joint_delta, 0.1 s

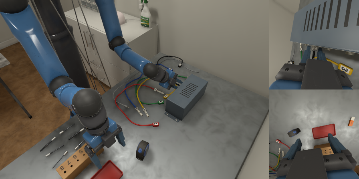R joints 11 31 94 0 -112 -6, 618 -316 988, 22 -4 -98, -7 -100 2, 94. L joints -15 10 87 -46 -76 5, 589 238 850, 48 59 -65, -4 -72 -69, 26. Torso joints 685. Base. Camera 868 -449 1553, -47 52 -71, 77 63 -5

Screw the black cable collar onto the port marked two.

R500500499500500500500 L593489589759492435500 B500500500
